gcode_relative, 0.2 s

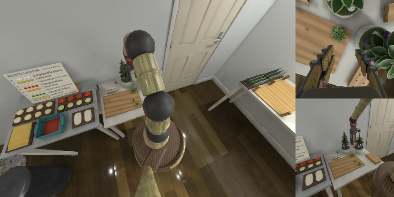R 493 -359 225, -1 0 -100, -23 -97 0, 53. Base. Camera 12 130 959, 27 -43 -86, -84 -54 0

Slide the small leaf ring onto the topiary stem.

G91 G1 X5.6 Y5.2 Z-32.1 A-0.1 B0.0 C-2.6 S71.2
